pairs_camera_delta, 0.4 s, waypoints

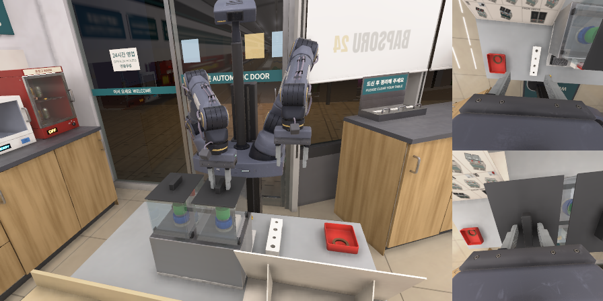R -18 112 811, 7 93 37, -96 -3 27, 40. L 216 41 828, 6 93 37, -96 -5 27, 72. Base. Camera 1460, -7 -93 -37

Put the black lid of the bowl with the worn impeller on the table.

R: position x=+0 y=+0 z=+0 rotation rx=+0.1 ry=-0.1 rz=+0.0 grip=-37 | L: position x=+0 y=+0 z=+0 rotation rx=+0.0 ry=+0.0 rz=-0.1 | base forward=+0 left=+0 turn_left=+0.0
